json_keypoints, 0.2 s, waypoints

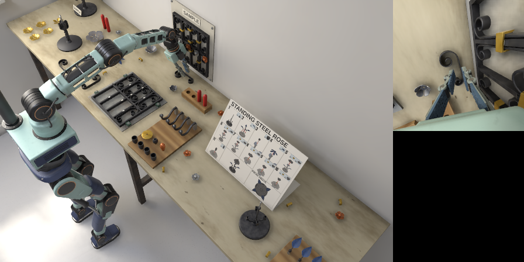R 788 -35 49, 25 -13 -96, 97 5 25, 22. Base. Camera -162 -1185 1468, 40 45 -80, 74 -67 0
{"arm": {"points": [757.8, -19.0, 163.7, 768.1, -35.9, 43.5, 808.6, -33.9, 54.0]}, "base": [0.0, 0.0, 0.000]}

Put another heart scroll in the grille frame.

{"arm": {"points": [764.2, -18.0, 158.8, 774.4, -34.9, 38.5, 814.9, -32.9, 49.0]}, "base": [0.0, -0.2, 0.000]}
